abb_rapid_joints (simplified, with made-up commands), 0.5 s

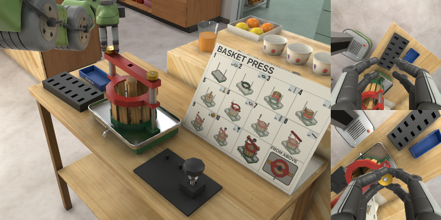R joints -39 38 14 56 127 139 110, 516 160 251, 0 0 -100, 56 83 0, 0, tips 22 -1 140, 18 9 144, -18 5 143, -18 -10 145. L joints 29 -31 88 59 65 -154 -111, 400 379 284, -1 0 -100, 83 55 -1, 32, tips 18 24 147, 18 -24 146, -18 -24 147, -18 24 147. Torso joints 822. Base. Camera -22 -709 728, 54 61 -58, 75 -66 1
T_ROB_R: MoveAbsJ [-39.5,38.2,14.2,56.0,126.8,139.0,110.5], v10, fine, tool0;
T_ROB_R: g_MoveTo 0.0;
T_ROB_R: Set_thumb [21.7,-1.2,139.7];
T_ROB_R: Set_index [18.4,9.3,144.3];
T_ROB_R: Set_middle [-18.4,4.9,143.0];
T_ROB_R: Set_ring [-18.4,-9.6,144.7];
T_ROB_L: MoveAbsJ [29.5,-31.3,87.6,58.5,65.2,-153.9,-110.6], v10, fine, tool0;
T_ROB_L: g_MoveTo 32.5;
T_ROB_L: Set_thumb [18.2,24.1,146.7];
T_ROB_L: Set_index [18.4,-24.3,146.3];
T_ROB_L: Set_middle [-18.4,-23.9,146.6];
T_ROB_L: Set_ring [-18.4,23.9,146.9];
Set_torso [822.3];
Set_base [0.0,0.0,0.0];

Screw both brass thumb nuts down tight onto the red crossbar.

T_ROB_R: MoveAbsJ [-39.5,38.4,14.3,55.8,126.6,139.3,110.4], v10, fine, tool0;
T_ROB_R: g_MoveTo 30.6;
T_ROB_R: Set_thumb [18.2,-23.4,146.8];
T_ROB_R: Set_index [18.4,22.4,146.4];
T_ROB_R: Set_middle [-18.4,23.6,146.7];
T_ROB_R: Set_ring [-18.4,-22.8,146.5];
T_ROB_L: MoveAbsJ [29.4,-30.9,87.4,58.3,65.1,-153.8,-110.7], v10, fine, tool0;
T_ROB_L: g_MoveTo 32.4;
T_ROB_L: Set_thumb [17.9,24.2,146.7];
T_ROB_L: Set_index [18.4,-24.0,146.2];
T_ROB_L: Set_middle [-18.4,-24.0,146.1];
T_ROB_L: Set_ring [-18.4,23.8,147.0];
Set_base [0.1,0.1,0.0];
